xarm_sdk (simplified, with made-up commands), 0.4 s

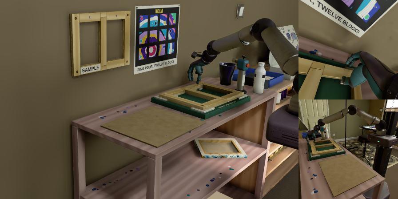R 743 -356 75, 7 -3 -100, 92 -39 7, 43, tips 15 18 124, 23 76 125, 6 76 125, -10 40 66, -21 39 60. Base. Camera -258 1336 584, 58 -75 -31, -78 -62 3
arm.set_servo_cartesian([742.9, -355.7, 74.9, 175.8, 0.0, 67.1])
arm.set_gripper_position(377)
arm.move_thumb(14.6, 18.2, 124.2)
arm.move_index(23.4, 75.6, 125.2)
arm.move_middle(6.3, 76.0, 125.3)
arm.move_ring(-10.0, 40.4, 65.9)
arm.move_little(-21.5, 39.0, 59.7)
base.move(0.0, 0.0, 0.0)

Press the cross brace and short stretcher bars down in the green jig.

arm.set_servo_cartesian([752.1, -274.5, 68.2, 175.8, 0.1, 73.1])
arm.set_gripper_position(383)
arm.move_thumb(15.0, 18.0, 124.2)
arm.move_middle(6.3, 75.7, 125.7)
arm.move_ring(-10.1, 39.7, 65.5)
arm.move_little(-20.7, 39.1, 59.7)
base.move(-0.1, 0.0, 0.0)
